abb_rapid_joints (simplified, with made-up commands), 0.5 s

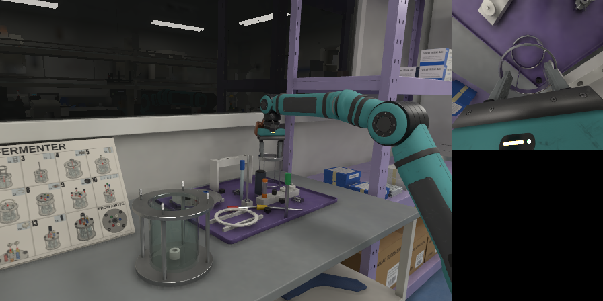R joints 9 29 63 0 88 21, 929 -132 941, 0 0 -100, 49 87 0, 66. Base. Camera 18 842 1212, 77 -61 -19, -62 -78 2
MoveAbsJ [8.6,28.6,63.0,-0.2,88.2,20.9], v10, fine, tool0;
g_MoveTo 65.8;
Set_base [0.0,0.0,0.0];

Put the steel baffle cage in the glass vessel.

MoveAbsJ [8.6,28.6,63.2,-0.1,88.0,20.9], v10, fine, tool0;
g_MoveTo 81.7;
Set_base [0.0,-0.1,0.0];
